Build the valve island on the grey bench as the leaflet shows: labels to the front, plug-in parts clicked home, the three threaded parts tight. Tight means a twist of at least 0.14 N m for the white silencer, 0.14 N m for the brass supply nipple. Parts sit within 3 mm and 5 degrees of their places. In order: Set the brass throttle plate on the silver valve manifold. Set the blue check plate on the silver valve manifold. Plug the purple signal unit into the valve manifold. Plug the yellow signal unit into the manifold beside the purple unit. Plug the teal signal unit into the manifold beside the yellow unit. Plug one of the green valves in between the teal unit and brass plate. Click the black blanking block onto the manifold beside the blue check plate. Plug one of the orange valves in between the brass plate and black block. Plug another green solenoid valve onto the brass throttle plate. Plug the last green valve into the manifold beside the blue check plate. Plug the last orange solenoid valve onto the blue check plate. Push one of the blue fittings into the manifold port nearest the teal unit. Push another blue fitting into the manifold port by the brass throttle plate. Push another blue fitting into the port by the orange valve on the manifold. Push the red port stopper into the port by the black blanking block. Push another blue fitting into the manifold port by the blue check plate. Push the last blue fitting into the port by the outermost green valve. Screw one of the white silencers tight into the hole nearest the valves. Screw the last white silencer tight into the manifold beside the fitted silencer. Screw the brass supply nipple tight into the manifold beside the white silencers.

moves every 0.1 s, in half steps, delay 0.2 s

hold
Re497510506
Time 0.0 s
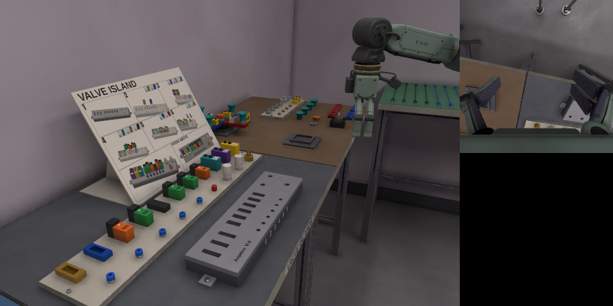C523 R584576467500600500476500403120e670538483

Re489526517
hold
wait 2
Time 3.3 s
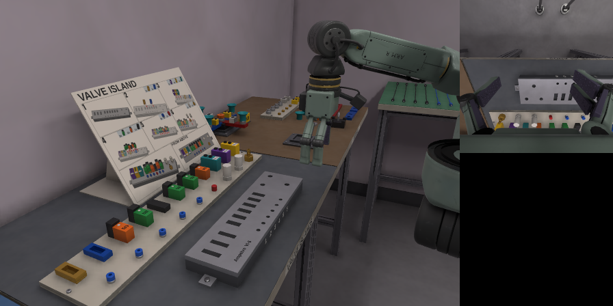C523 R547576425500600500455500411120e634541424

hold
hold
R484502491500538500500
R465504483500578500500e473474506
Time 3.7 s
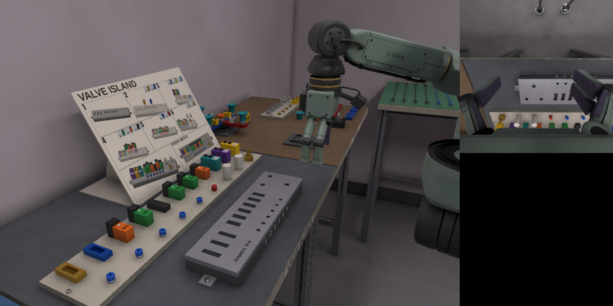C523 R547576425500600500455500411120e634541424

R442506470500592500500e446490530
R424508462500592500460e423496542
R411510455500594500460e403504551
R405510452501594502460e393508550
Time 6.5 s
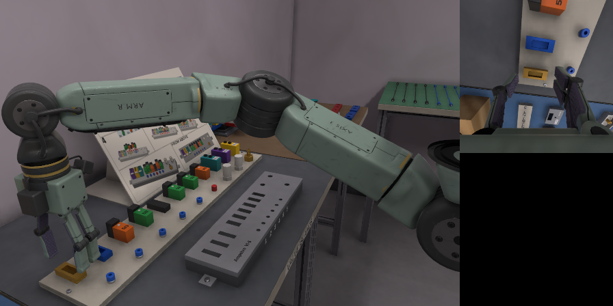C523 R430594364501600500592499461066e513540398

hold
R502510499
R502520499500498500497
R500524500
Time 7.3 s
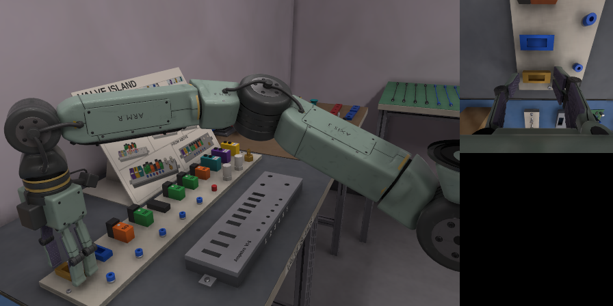C523 R429600363500600500589500455062e513542399

hold
R500500500500500500480
hold
hold
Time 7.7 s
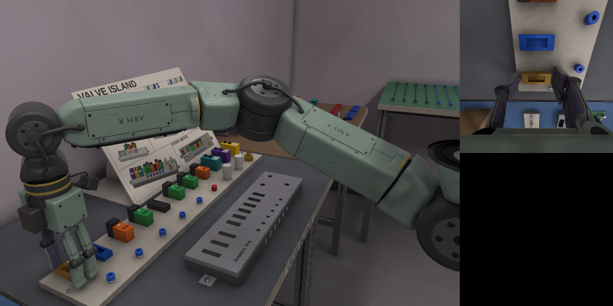C523 R429600363500600500589500455061e513542399

hold
hold
hold
hold
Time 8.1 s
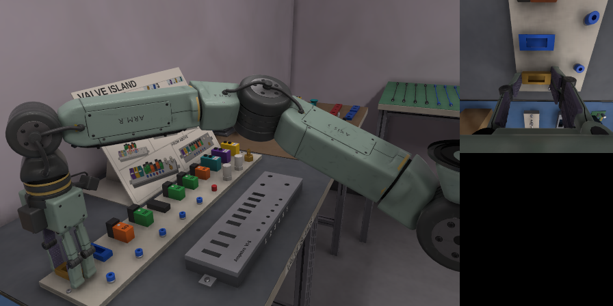C523 R429600363500600500589500455052e513542399

hold
R500484500
R503468501
R515464506
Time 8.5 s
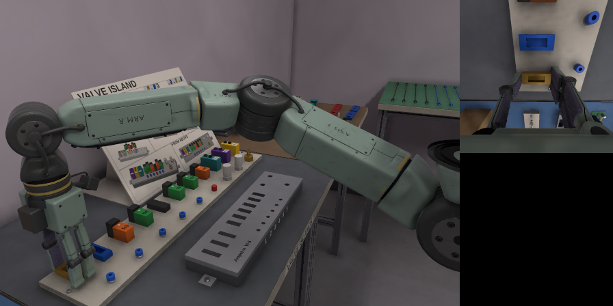C523 R429600363500600500589500455052e513542399

R529470516
R551476527e539496554
R572478536e555498570
R585486542e565502576
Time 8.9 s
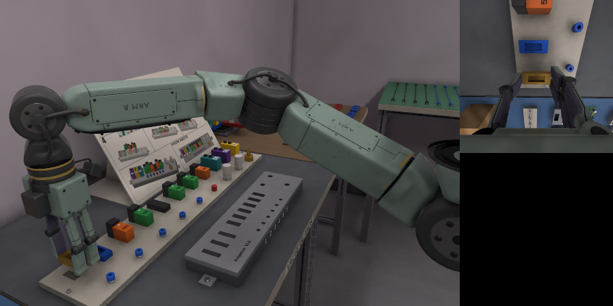C523 R434593366499600501589501455052e518538405

R589488542e567508573
R590490544e572502565
R591490546
R590492544
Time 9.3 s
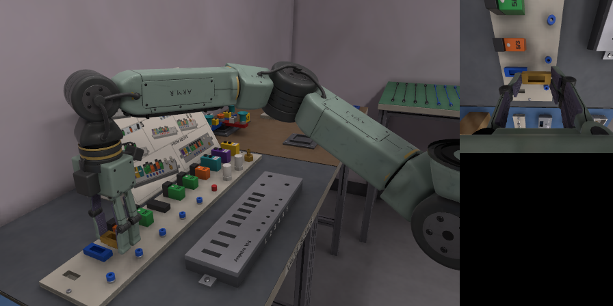C523 R450590374499600500589501455052e529538417

R590496544
R591498546
R591498546
R590500544e589510533
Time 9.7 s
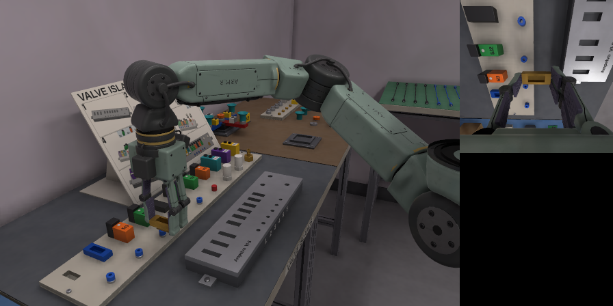C523 R472588385499600501589501455052e553536431

R585502542
R575504536
R565506531
R550510525
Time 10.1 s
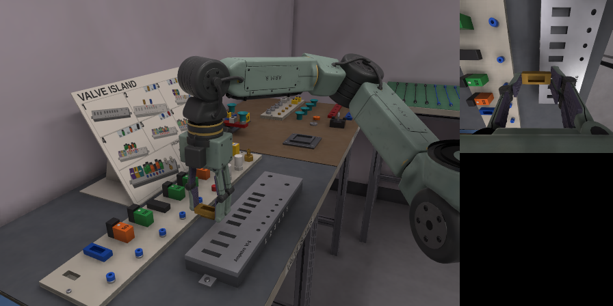C523 R489588393499600500589501455052e569538437

R538512520
R523512513499500498500
R509512504
R503508501
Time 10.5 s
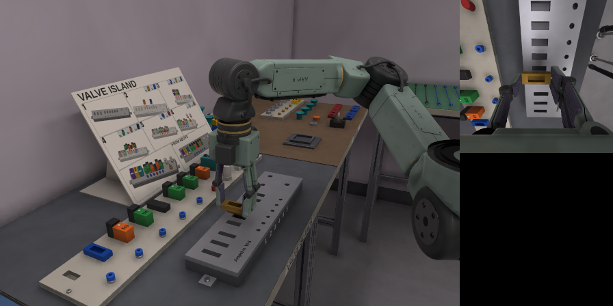C523 R502590400499600500589501455052e583541439

hold
hold
R500500500
hold
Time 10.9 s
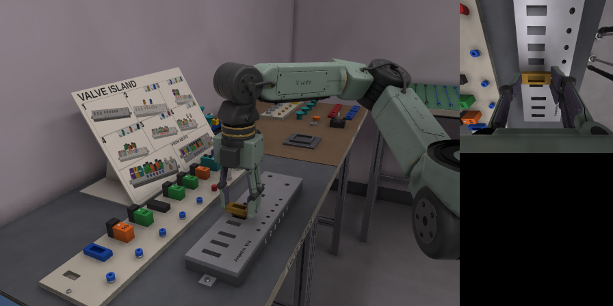C523 R502592400500600500589500455052e583541439

R500504500
R500506500
R498508501
R498508501
R500508500
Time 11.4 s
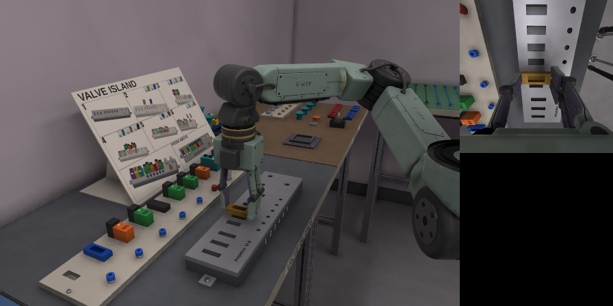C523 R502593400500600500589500455052e583541440

R500510500
R500508500
R500504500
hold
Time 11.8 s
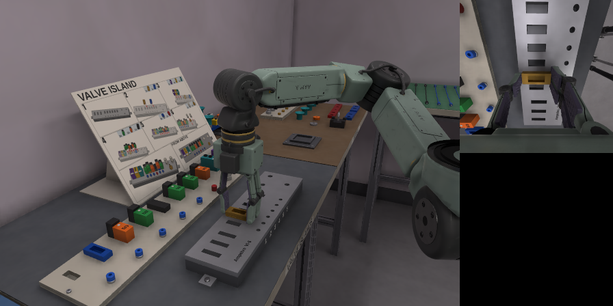C523 R502595400500600500589500455052e583542440

hold
R500504500500500500510
hold
hold
hold
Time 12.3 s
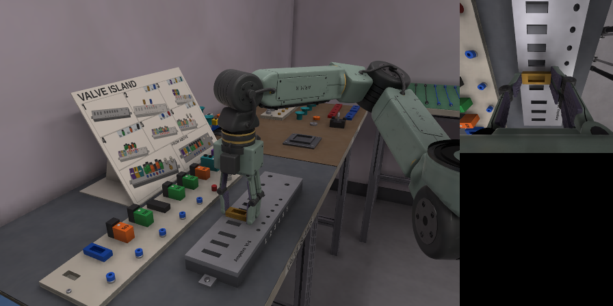C523 R502595400500600500589500455055e583542440

R500490500
R497474499
R483464494
R457464485
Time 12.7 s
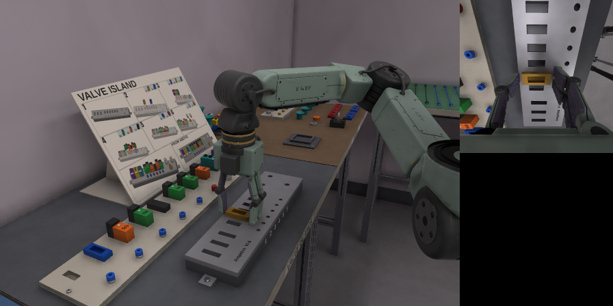C523 R502595400500600500589500455062e583542440

R432472476500500500504e424486487
R411484471
R399492466500500500500
R396496464
